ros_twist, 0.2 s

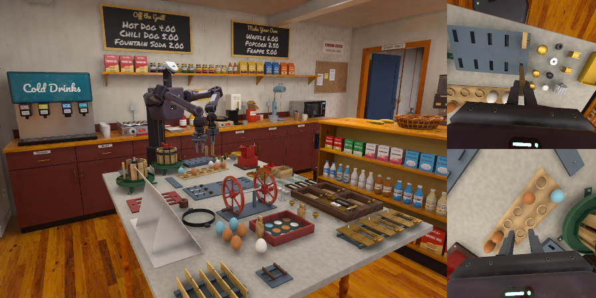R 549 -242 169, 0 0 -100, -92 -39 0, 29. L 465 56 170, 0 0 -100, 38 93 1, 10. Base. Camera 1689 -1819 621, -50 84 -22, 86 51 -1

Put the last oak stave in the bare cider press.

right_twist: {linear: {x: -0.039, y: 0.076, z: 0.001}, angular: {x: 0.01, y: 0.01, z: 0.20}}
right_gripper: {position: 0.029}
left_twist: {linear: {x: 0.051, y: 0.045, z: 0.230}, angular: {x: 0.00, y: 0.00, z: 0.00}}
left_gripper: {position: 0.000}
cmd_vel: {linear: {x: 0.000, y: 0.000}, angular: {z: 0.00}}
